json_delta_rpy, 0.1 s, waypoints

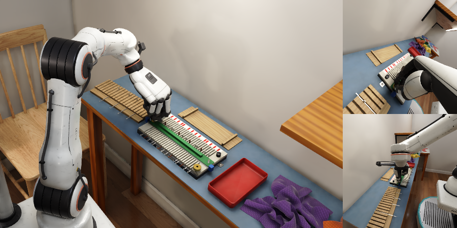R 517 188 59, 0 0 -100, 39 -92 -1, 0, tips 21 57 175, 33 78 177, 9 76 175, -14 57 85, -30 57 76. Base. Camera -182 -648 936, 53 57 -62, 77 -63 8

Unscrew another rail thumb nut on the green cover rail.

{"arm": {"position": {"x": -1.3, "y": -1.5, "z": -6.0}, "rotation": {"roll": -0.1, "pitch": -0.2, "yaw": 47.0}, "grip": 0.03, "thumb": {"thumb_x": 0.0, "thumb_y": -3.4, "thumb_z": 0.6}, "index": {"index_x": 0.1, "index_y": 1.2, "index_z": -0.1}, "middle": {"middle_x": 0.0, "middle_y": 5.0, "middle_z": 3.0}, "ring": {"ring_x": -1.1, "ring_y": 2.4, "ring_z": -1.2}, "little": {"little_x": -0.2, "little_y": 0.5, "little_z": -0.9}}, "base": {"forward": 0.2, "left": 0.0, "turn_left": 0.0}}
